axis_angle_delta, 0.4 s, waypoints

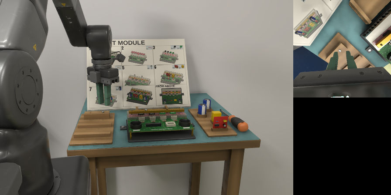R 527 -176 72, 0 -1 -100, -74 -67 1, 22. Base. Camera -345 -162 360, 94 -18 -30, -19 -98 0

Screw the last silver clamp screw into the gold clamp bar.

position: 0.3 0.7 -1.4; rotation: 0.03 0.00 1.00 9.4
base: 0.0 0.0 0.0
